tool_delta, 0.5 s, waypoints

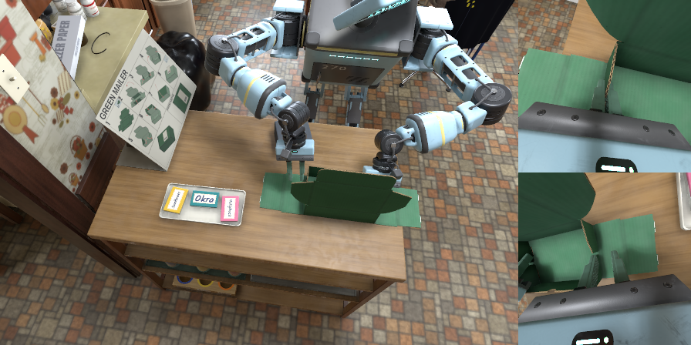R 101 921 540, 8 91 -40, -99 13 10, 24. L 359 993 472, -10 75 -65, -99 0 15, 2. Base. Camera 1879, -1 86 52, 100 2 0

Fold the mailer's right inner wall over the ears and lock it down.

R502595504537476507476 L501499501496501497498 B500500500
